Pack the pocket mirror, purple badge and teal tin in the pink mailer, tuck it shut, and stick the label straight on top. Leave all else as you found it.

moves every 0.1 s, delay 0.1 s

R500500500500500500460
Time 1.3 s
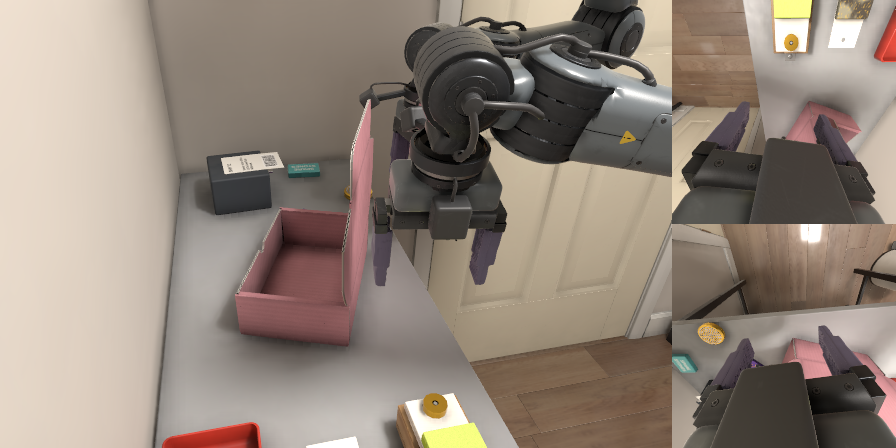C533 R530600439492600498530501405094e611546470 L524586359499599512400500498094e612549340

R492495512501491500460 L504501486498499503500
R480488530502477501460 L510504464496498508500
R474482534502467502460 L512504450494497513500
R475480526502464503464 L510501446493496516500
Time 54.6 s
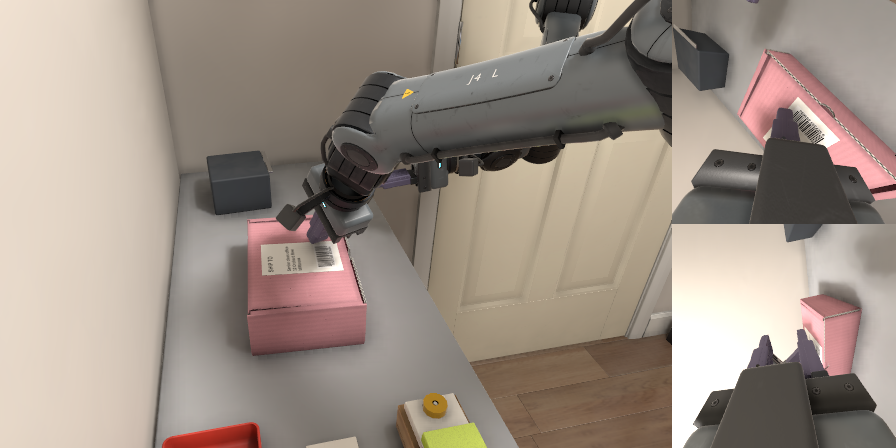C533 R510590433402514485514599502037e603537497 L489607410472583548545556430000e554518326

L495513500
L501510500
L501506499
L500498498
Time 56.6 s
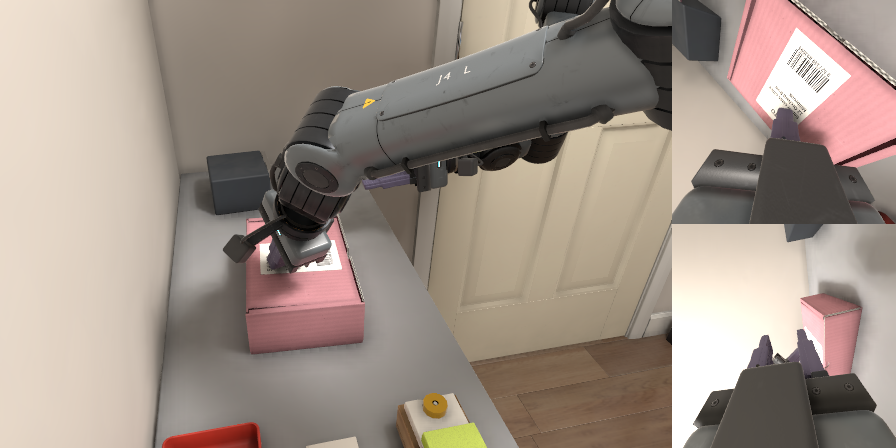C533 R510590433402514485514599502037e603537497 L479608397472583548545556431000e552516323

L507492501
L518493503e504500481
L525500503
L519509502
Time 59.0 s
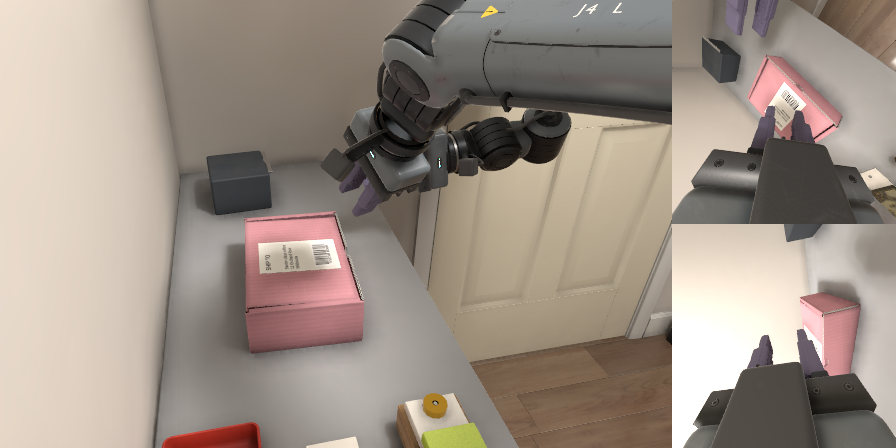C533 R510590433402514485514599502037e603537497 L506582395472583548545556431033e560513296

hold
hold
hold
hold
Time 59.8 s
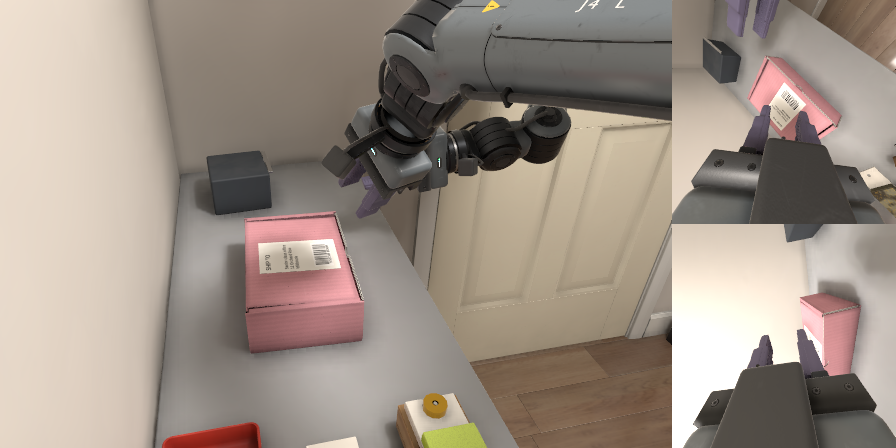C533 R510590433402514485514599502037e603537497 L506582396472583549545556431038e560513296

hold
hold
hold
hold
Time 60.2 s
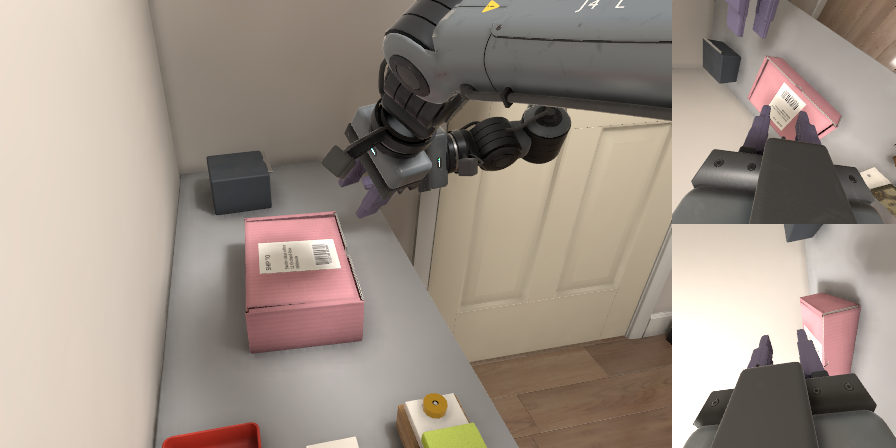C533 R510590433402514485514599502037e603537497 L506582396472583549545556431038e560513296

done
